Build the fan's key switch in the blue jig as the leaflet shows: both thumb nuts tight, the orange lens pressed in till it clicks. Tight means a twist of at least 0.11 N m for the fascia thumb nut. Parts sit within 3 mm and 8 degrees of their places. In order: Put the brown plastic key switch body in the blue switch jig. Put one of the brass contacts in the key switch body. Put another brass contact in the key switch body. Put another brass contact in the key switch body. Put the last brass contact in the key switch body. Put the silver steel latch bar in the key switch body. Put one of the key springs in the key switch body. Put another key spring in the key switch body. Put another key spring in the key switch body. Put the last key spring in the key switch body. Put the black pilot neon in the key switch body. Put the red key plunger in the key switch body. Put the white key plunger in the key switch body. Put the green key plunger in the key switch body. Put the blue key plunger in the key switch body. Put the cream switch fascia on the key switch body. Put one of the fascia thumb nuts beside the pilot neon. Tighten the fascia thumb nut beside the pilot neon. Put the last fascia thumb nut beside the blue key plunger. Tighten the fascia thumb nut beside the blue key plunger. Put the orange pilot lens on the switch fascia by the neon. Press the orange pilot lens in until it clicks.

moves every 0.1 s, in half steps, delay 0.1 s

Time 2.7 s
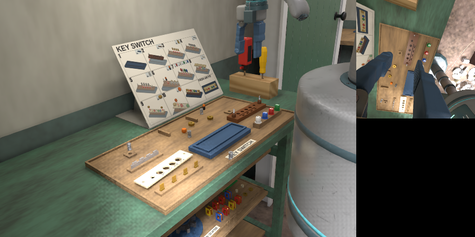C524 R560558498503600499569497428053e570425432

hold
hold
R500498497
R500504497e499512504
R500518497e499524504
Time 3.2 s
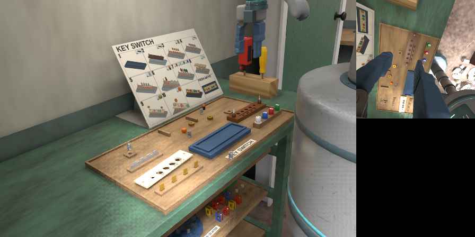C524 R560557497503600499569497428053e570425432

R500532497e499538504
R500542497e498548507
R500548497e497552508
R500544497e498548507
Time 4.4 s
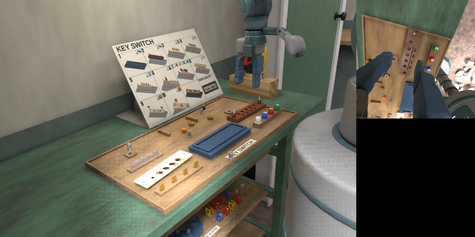C524 R560584497503600499569497428053e570449433

R499534499e500544503
R500534497e499544501
R500528497e500540497
R500516497e500528500
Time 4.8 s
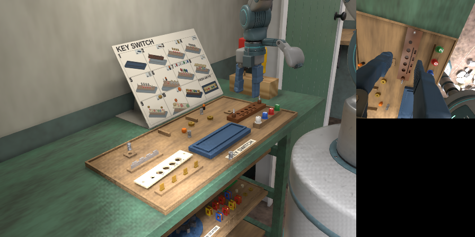C524 R560592497503600499569497428053e570458432

hold
hold
hold
hold
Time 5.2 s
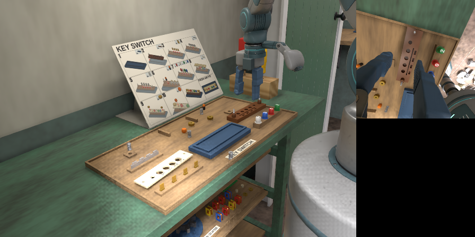C524 R560593497503600499569497428053e570461432

hold
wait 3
R500500494500498503500
R500504492
R502508493501498501500
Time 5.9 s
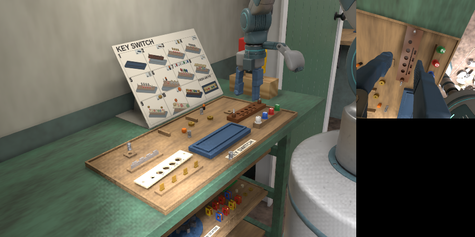C524 R560594497501600499570498428053e571461432

R500512497
R500526497
R500538497
R500544497
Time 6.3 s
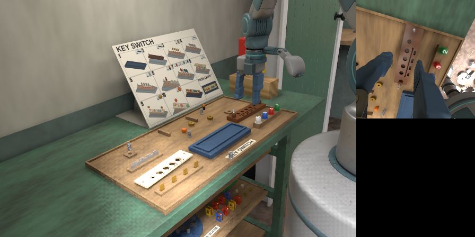C524 R560599496501600499570499429053e570462433

R500540497
R497528500
R497514500
R497506500
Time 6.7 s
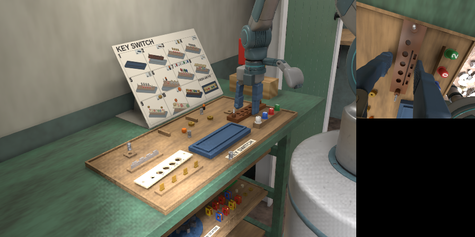C524 R560606496501600499570498429053e570467438

R499502499
R499500499
hold
hold
R500498497500500500484
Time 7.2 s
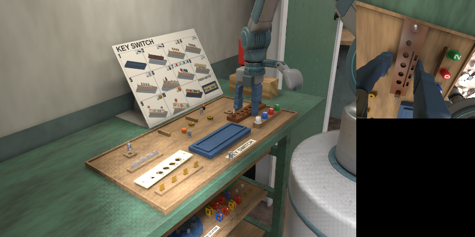C524 R560607497501600499570499429053e569468438

hold
hold
hold
hold
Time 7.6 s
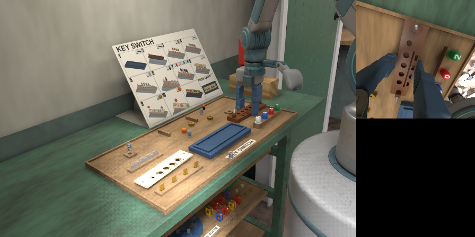C524 R560607497501600499570498429043e569468438

hold
R501490499500500500490
R500478500
R494462494501510501500
R488448484501526501500
R476448473500548500500
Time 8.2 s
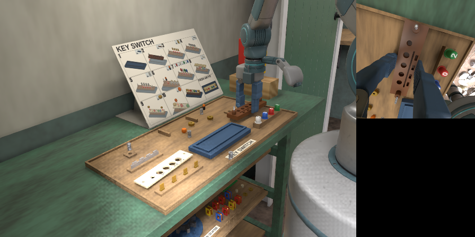C524 R559604497501600499568499427043e570466436

R467462463500572500500
R460480455500586500500
R460488453500590500500
R458490454500590500500
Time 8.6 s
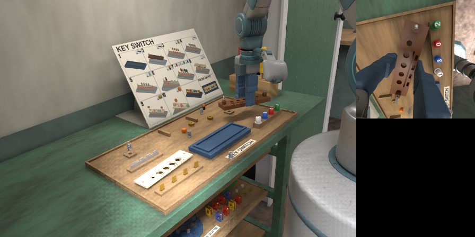C524 R553596490501600500526499403043e567459429

R458490454500590500500
R460490455500590500500
R461492454501590501500
R460492455501590501500
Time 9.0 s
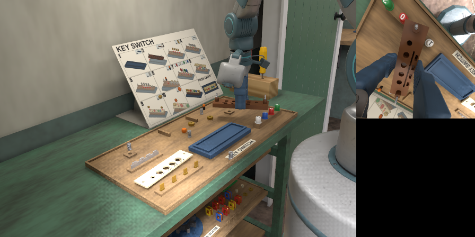C524 R544595480502600499459500409043e562455424

R460490453501590501500
R461490454500590500500
R460490455501590501500
R460492455501590501500
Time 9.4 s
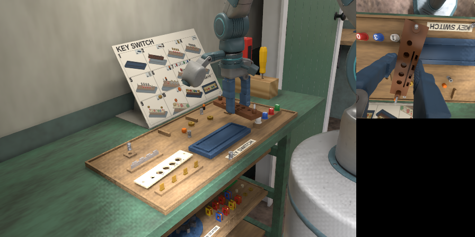C524 R536593471502600499411501454043e558452419

R461492454500590500500
R463494453500590500500
R463498455501590501500
R465508458501584501500
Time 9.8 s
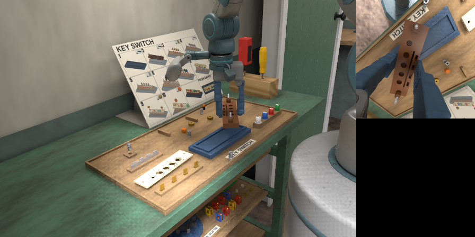C524 R527592461501600499402501520043e554450413

R469518466500570500500
R481522474499548499500
R492520486500524500500
R500512494
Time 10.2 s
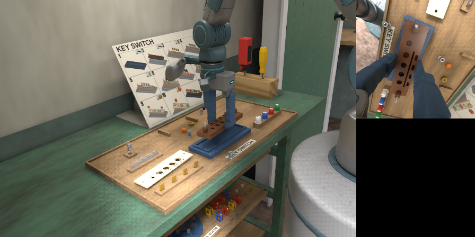C524 R520596454501600499425502566043e549451412

R501502499500502500500
hold
hold
R501498499
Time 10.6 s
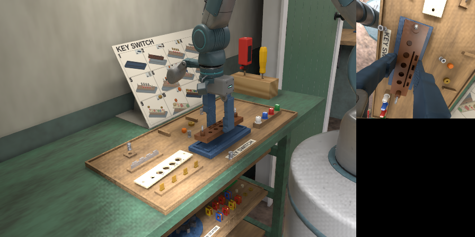C524 R520598454501600499427501569043e548452413

hold
hold
R504498499
hold
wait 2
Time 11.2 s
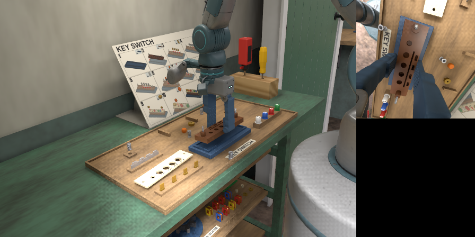C524 R520598454501600499427501569043e548452413

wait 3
R501500501508500506500
R501506501514500509500
R504506499514500509500
R501506499508500506500
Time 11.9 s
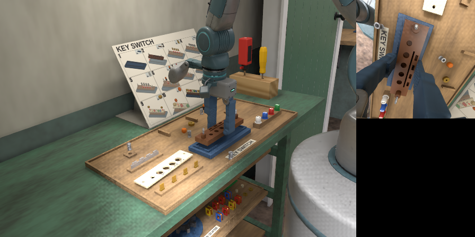C524 R520599454497600505427494568043e548452412

R501506499
R501506499
R501502496
R503498492
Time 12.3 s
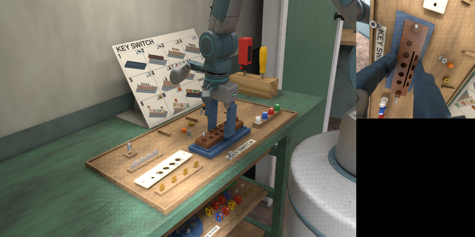C524 R520601454495600508427491568043e548452413

hold
R501498496
R501500496496500499500
R500502497493500496500
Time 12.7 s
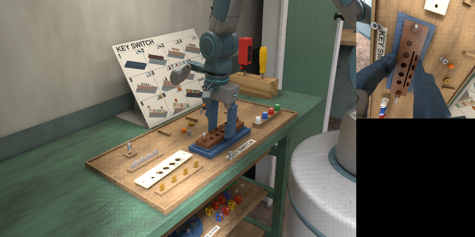C524 R521601453495600507427491568043e548452412

R500504497492500494500
R500504497493500496500
hold
hold
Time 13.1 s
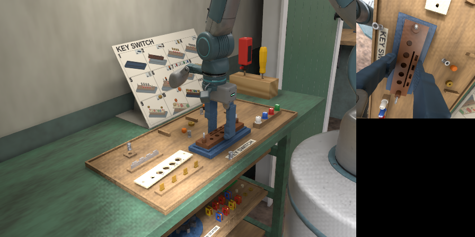C524 R521603453498600502427497568043e547454414

hold
R500498497500500500510
R500498497500500500509
hold
hold
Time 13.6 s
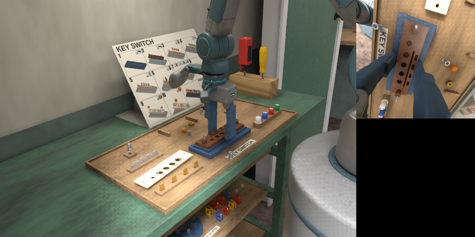C524 R521603453498600502427497568053e547454414

R501494499
R499484501
R499468501
R500450500
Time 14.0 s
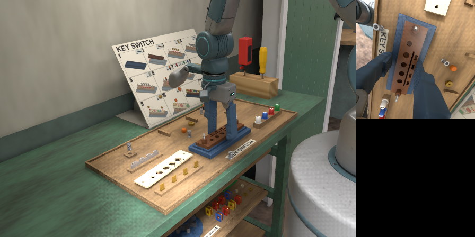C524 R520601453498600502427497568052e547453414

R496444484500482500500
R484450460499452499500
R473466440499430499500
R472484430499420499500
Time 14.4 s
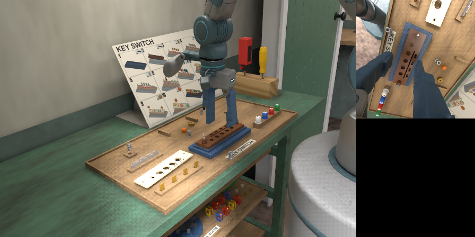C524 R519591450498600502417498556052e550447406

R470496429499418499500
R470500429499418499500
R470504429497418500500
R472508427497418500500
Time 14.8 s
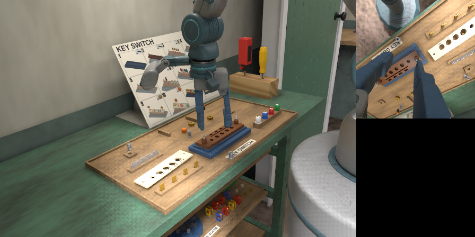C524 R512590435499600501400499499052e547444398

R472514430499420499500
R473520434500424500500
R478528446499438501500
R488534464497460500500
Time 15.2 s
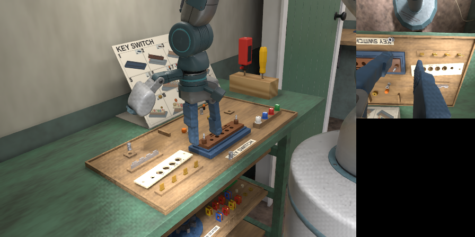C524 R505593420500600501418501442052e541445392

R495532483497480500500
R499522493499492501500
R503512497
hold
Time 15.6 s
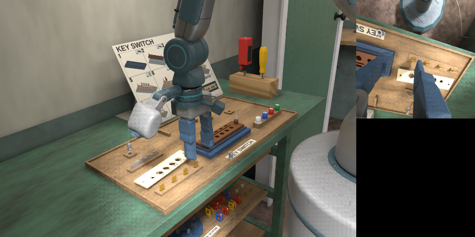C524 R503600416500600500432500427052e535448393

hold
hold
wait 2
R501496501
hold
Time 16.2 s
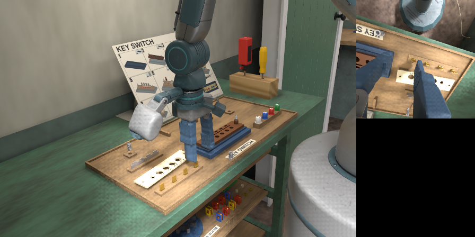C524 R503600415500600500432500427052e535449393

hold
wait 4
R503500494500500500466
R504504493
R504508493
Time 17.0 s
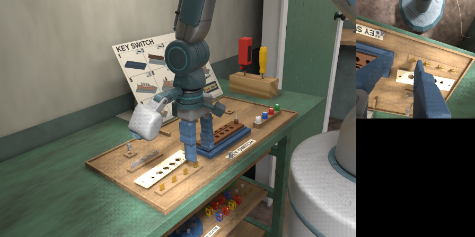C524 R503601415500600499432500427042e535449393

R503510497
R501516499
R503520500
R503518500
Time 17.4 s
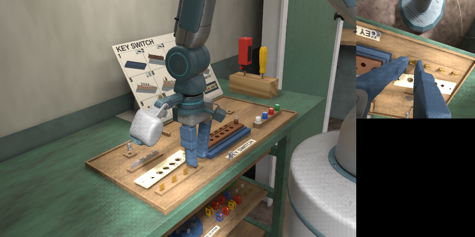C524 R503604415500600499432500427018e533450395

R504510501
R504506501
R503504500
hold
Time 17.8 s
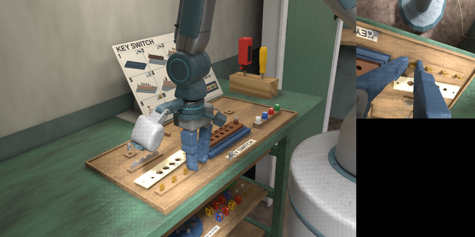C524 R504606415500600499432500427018e531453396

hold
R501502499500500500489
hold
hold
hold
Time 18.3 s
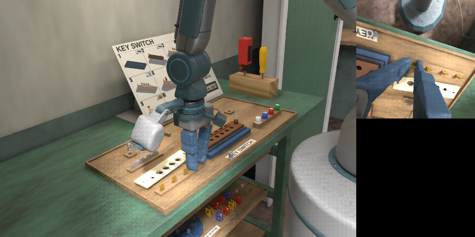C524 R504606415500600500431500427011e531453396

R503494500
R503482500
R503462500500500500490
R506442503
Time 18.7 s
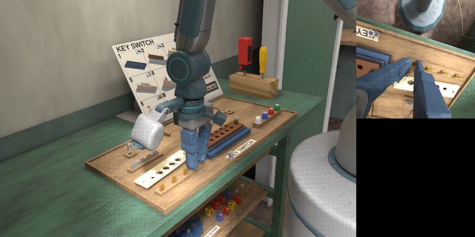C524 R504605415500600499432500427010e532452396

R518436524
R537444559
R551458590
R559470607
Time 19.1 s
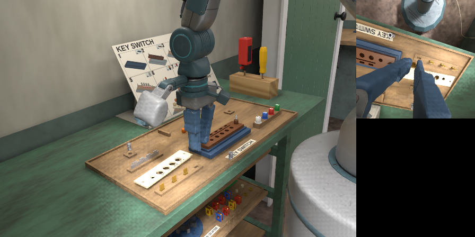C524 R507593421500600499432499427010e542445393

R563478611
R565482610
R559490601
R551500587
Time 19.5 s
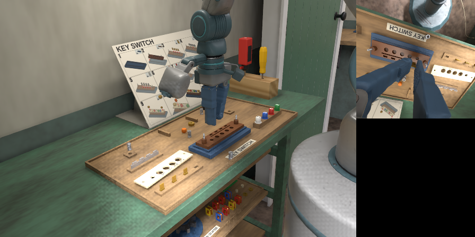C524 R520588444499600498432498427010e552445402

R540516567
R526530544
R514534523
R504526507
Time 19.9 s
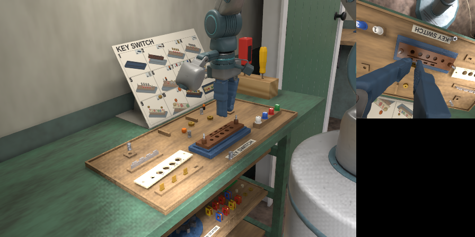C524 R529591459500600499431499427010e555449412

R501516499
hold
hold
hold
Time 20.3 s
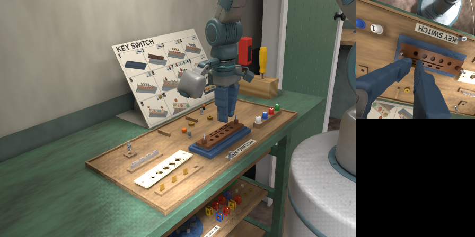C524 R529596460500600500432500427010e554451415

hold
hold
hold
R500498497
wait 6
R501504501501500499500
R503510503504500499500
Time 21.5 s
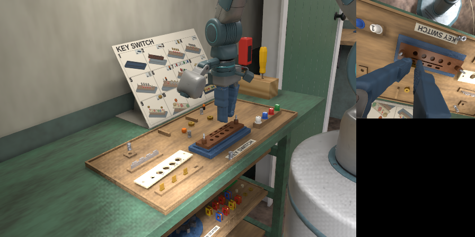C524 R529596460500600500431500427010e554451415

R501512501506500497500
R501510499
R500508497
hold
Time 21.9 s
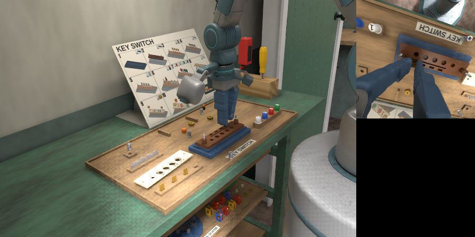C524 R529599461502600502431503427010e552452416

R499502499
R500502497499500501500
R500502497497500503500
R501500499496500504500
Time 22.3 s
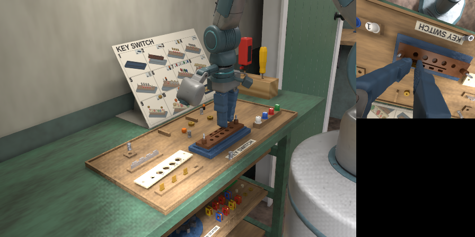C524 R529600461501600501431502427010e552453417

R501500499
hold
hold
hold
R501498499500500500510
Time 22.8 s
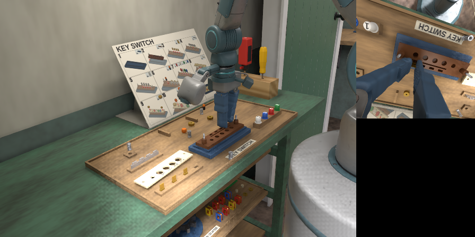C524 R529600461500600500431500427010e552454417

R501498499500500500503
R501492499
R500482497
R499464496
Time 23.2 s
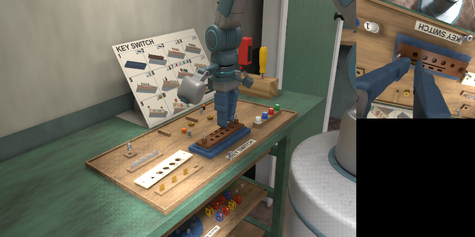C524 R529599461500600500431500427013e552453417

R499446493
R486446474
R466460441
R448480414
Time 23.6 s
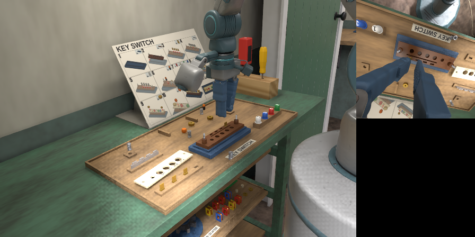C524 R526589457500600500431500427013e555448410

R441498399
R438508393
R437512391
R438514396
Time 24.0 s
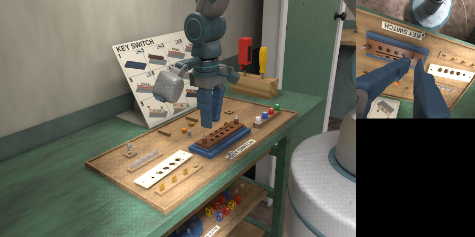C524 R513589436501600500431501427013e549444399

R442514403
R451516411
R456520423
R467524440
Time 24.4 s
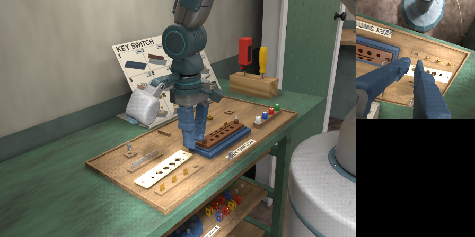C524 R501593416501600501431501427013e540445390

R477528459
R486526474
R493522487
R500512494
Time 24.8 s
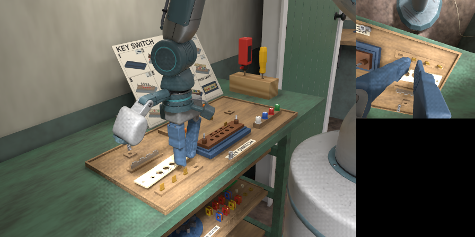C524 R496599408501600500431500427013e533448388

R501504499
hold
hold
hold
hold
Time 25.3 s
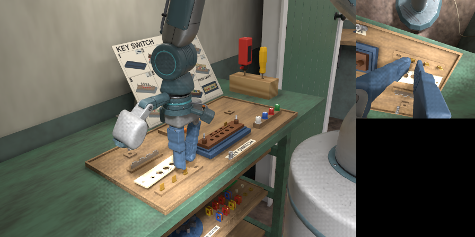C524 R496600408500600500431500427013e531449388

hold
hold
hold
hold
R504498499
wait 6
R503506500499500501505
R504514499
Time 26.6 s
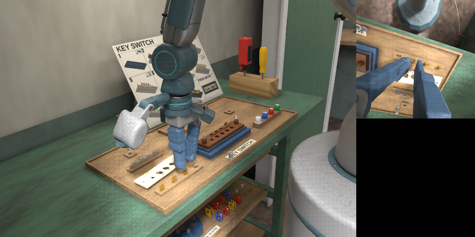C524 R496600408500600500431500427013e531449388

R504520499
R504520499
R503514500
R504510501
